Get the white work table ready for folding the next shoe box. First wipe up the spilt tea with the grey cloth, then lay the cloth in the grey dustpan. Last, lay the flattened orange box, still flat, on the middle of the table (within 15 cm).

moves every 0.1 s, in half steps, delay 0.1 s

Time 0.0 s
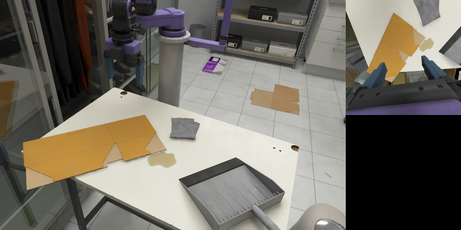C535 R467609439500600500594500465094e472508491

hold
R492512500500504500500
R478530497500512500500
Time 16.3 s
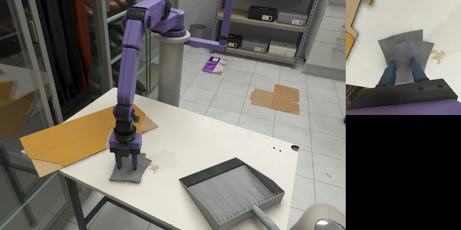C535 R472674407500600499600500497042e478563447

R567506546e538478502
R580506535
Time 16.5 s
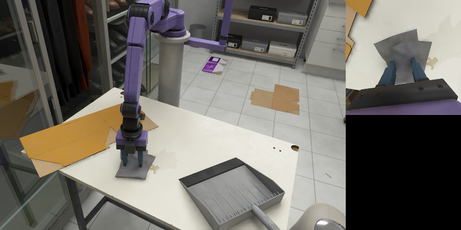C535 R477674411500600499600500497042e480560447

R589506517
R592506501
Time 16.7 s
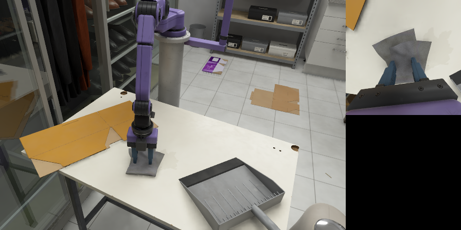C535 R488674414500600500600500497042e489557447

R587506487
R566506462
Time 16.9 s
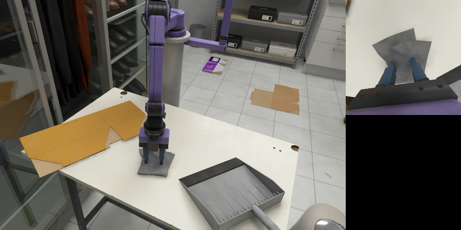C535 R495674414500600500600500497042e492557446

R539506440
R506506436
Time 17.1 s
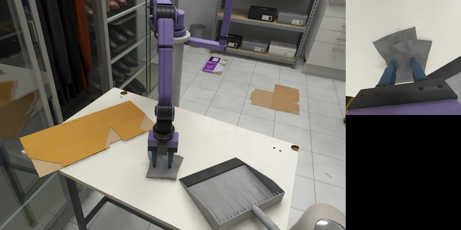C535 R501674409500600500600500497042e498559445

R479506441
R469506438
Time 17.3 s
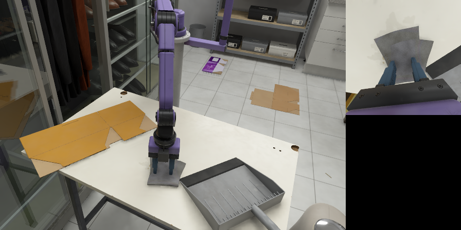C535 R501674402500600500600500497042e498563444

R466506436
R444506461
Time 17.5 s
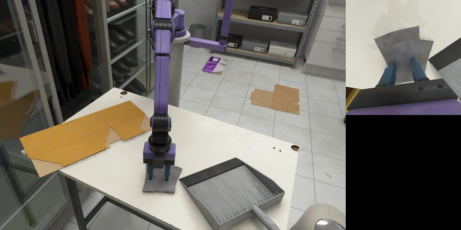C535 R497674395500600500600500497042e496569444

R422506490
R409506507
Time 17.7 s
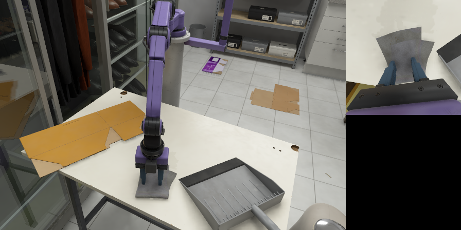C535 R491674391500600500600500497042e494574444

R413506517
R420506536
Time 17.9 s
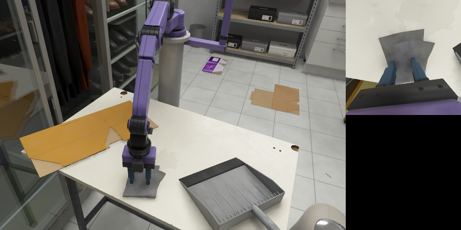C535 R481674392500600500600500497042e487574444

R429506550
R447506553
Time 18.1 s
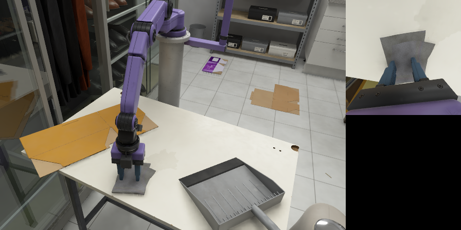C535 R473674396500600500600500497042e482572445

R467506546
R484506529
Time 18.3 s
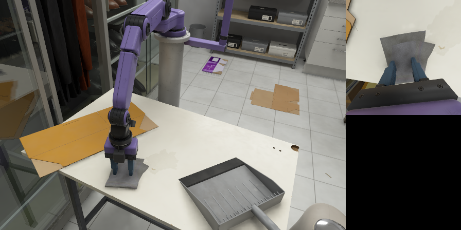C535 R468674401500600499600500497042e477568447

hold
hold
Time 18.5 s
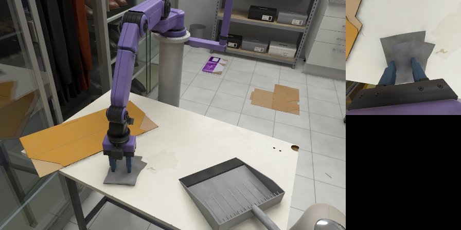C535 R467674403500600499600500497042e475566447

hold
R509506515
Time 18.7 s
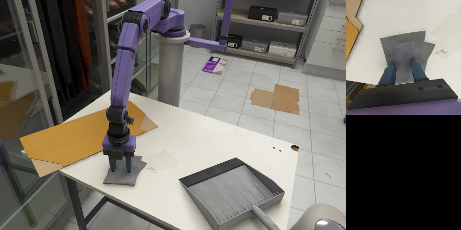C535 R467674403500600499600500497042e475566447

R522506529
R539506546
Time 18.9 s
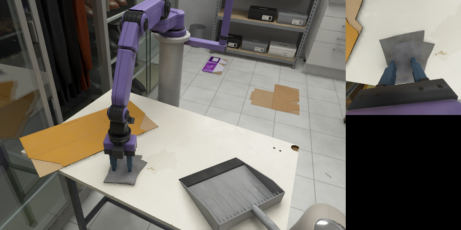C535 R468674405500600499600500497042e475565447

R555506557
R567506554
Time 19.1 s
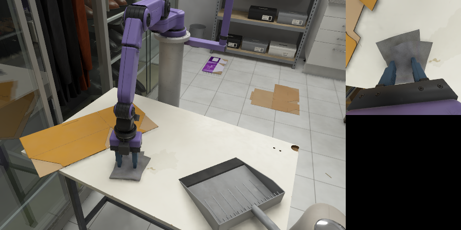C535 R472674410500600499600500497042e477561447

R576506542
R583506525
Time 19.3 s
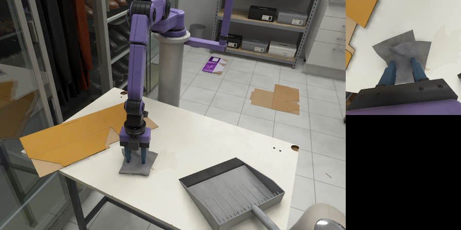C535 R479674415500600499600500497042e481557447

R586506505
R579506480
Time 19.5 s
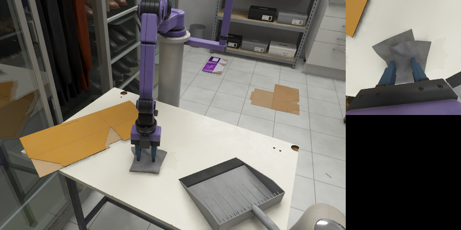C535 R488674417500600499600500497042e487556446

R565506458
R540506438
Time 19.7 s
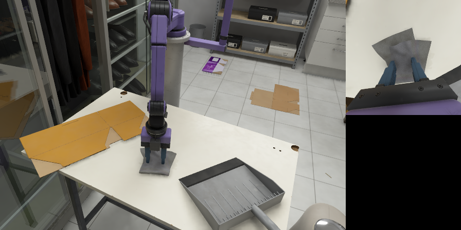C535 R496674414500600500600500497042e494556445

R514506425
R490506421
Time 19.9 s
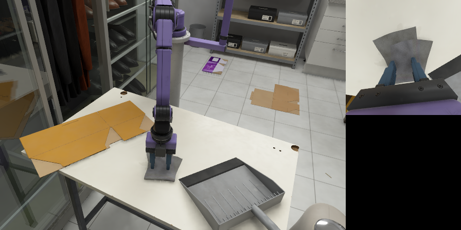C535 R499674406500600500600500497042e497560445

R470506430
R444506455
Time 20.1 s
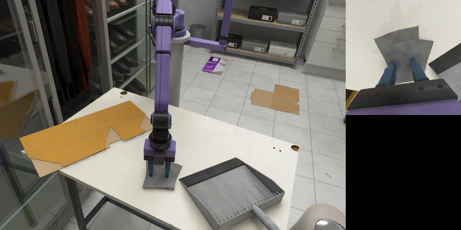C535 R497674398500600500600500497042e497565444

R425506480
R414506499
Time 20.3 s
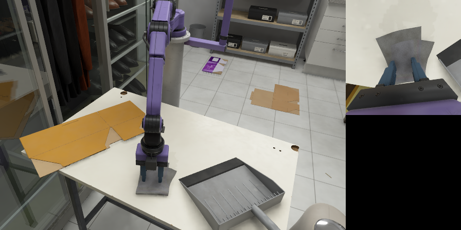C535 R488674394500600500600500497042e491571444

R415506511
R420506530
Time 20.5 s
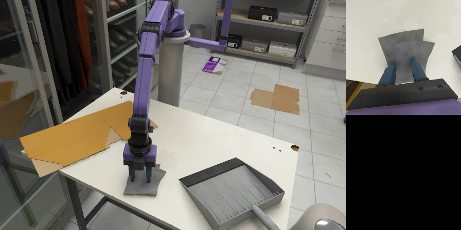C535 R481674394500600500600500497042e488572444

R427506542
R445506545
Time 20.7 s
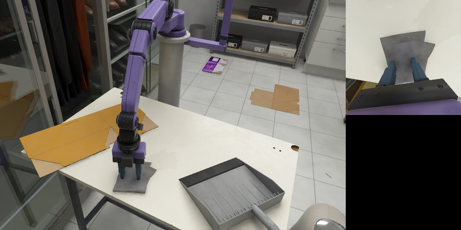C535 R471674399500600500600500497042e479569446

R464506540
R481506525
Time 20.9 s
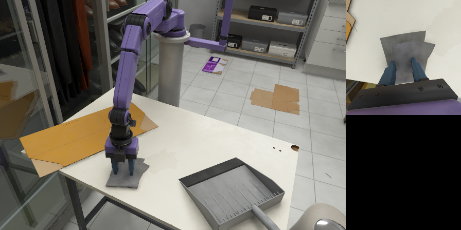C535 R468674402500600499600500497042e477567446

hold
hold
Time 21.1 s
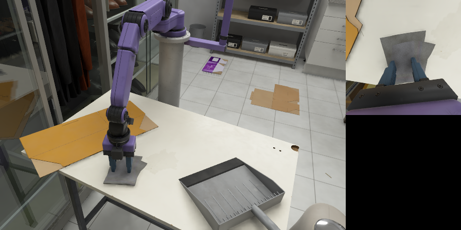C535 R467674403500600499600500497042e476565447

hold
R500506504502500500490
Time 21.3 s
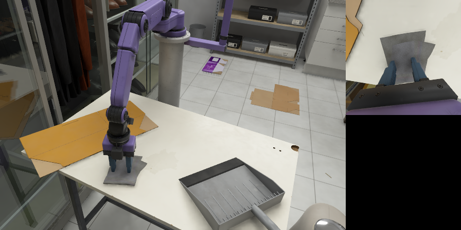C535 R467674403500600499600500497042e475565447

R500506504502500500490
R500506504500500500490
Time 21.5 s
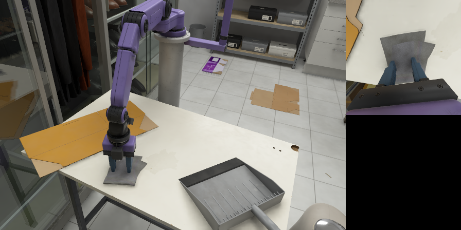C535 R467674403500600500600500497042e476566447

hold
R500506504502500500490
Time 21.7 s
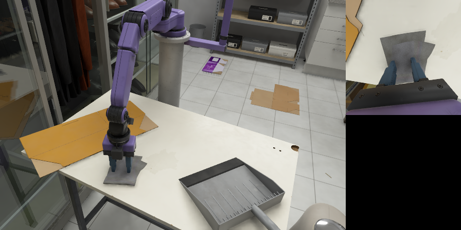C535 R466674403500600499600500497032e476565447

R500506504502500500490
R500506504500500500490
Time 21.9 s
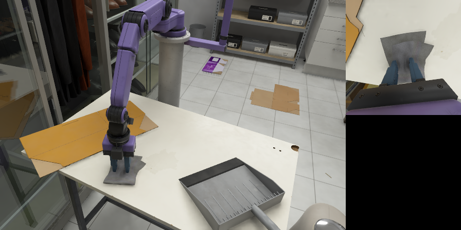C535 R466674403500600500600500497032e476565447

R502506504500500500490
R502506502502500500490
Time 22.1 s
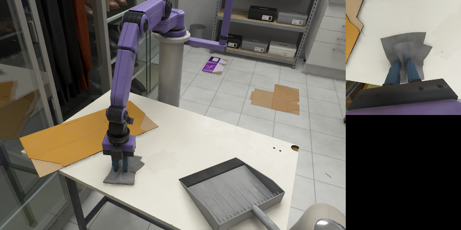C535 R466674404500600499600500497022e475565447

R502506502502500500490
R502506502500500498490
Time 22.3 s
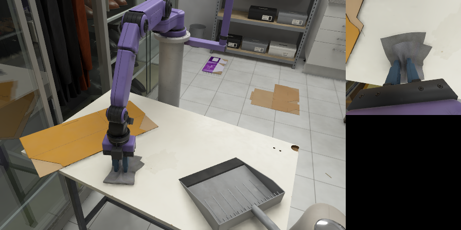C535 R466674404499600500600501497013e476566447

R502506502500500498494
hold
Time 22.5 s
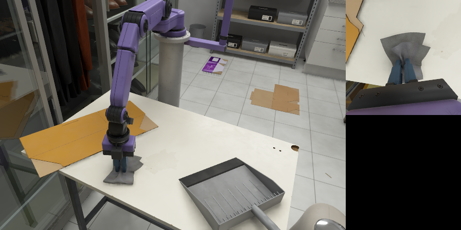C535 R466674404500600500600500497013e475566447

hold
R502506504500500500497
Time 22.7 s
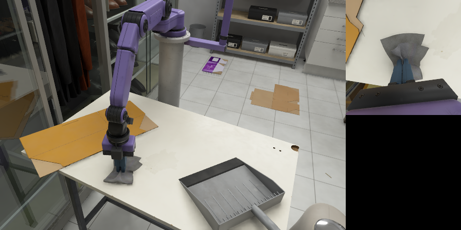C535 R466674404500600500600500497006e475566447

hold
hold
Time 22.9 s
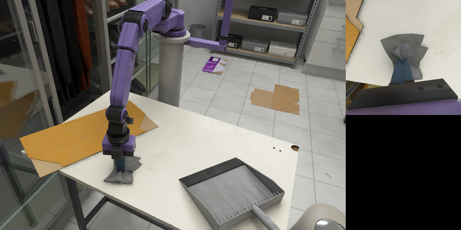C535 R466674404500600499600500497004e475565447

hold
R508484500500498500500
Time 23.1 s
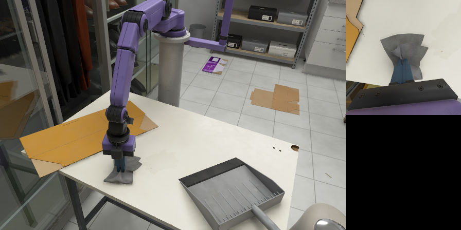C535 R466674404500600499600500497004e475565447

R516458497498498500509
R529430492496498500500
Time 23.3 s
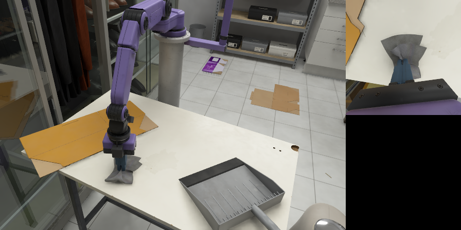C535 R467671404500600499600500497004e476564447

R541414488496498498500
R555414485494498498500
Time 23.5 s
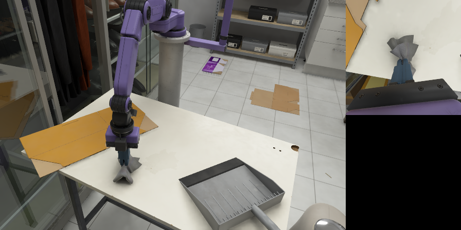C535 R472660402501600497600499498004e479552448

R569426482494498498500
R583444477494498498500
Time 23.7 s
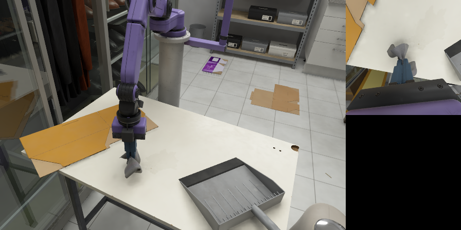C535 R478653401501600494600499499004e481548449

R592462475492498498500e552476507
R598478476492498498500
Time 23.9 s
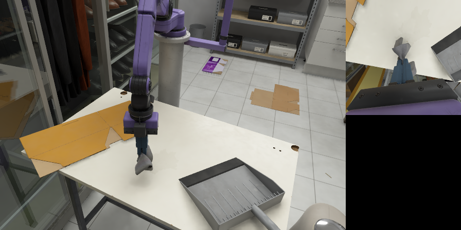C535 R488647398502600492600498500004e487543450

R600492474492498498500
R604498474492498498500
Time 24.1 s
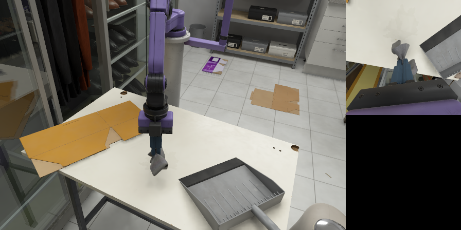C535 R499646395503599489600497500004e493542450

R602500474492498498500
R602500474494498498500
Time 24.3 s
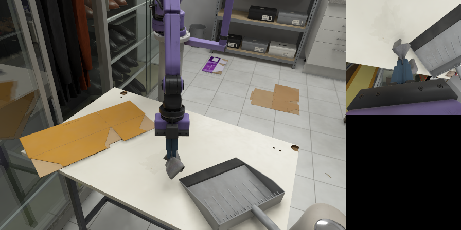C535 R510645392504599486600496501004e500542449

R602500474494500498500
R602498474492500498500
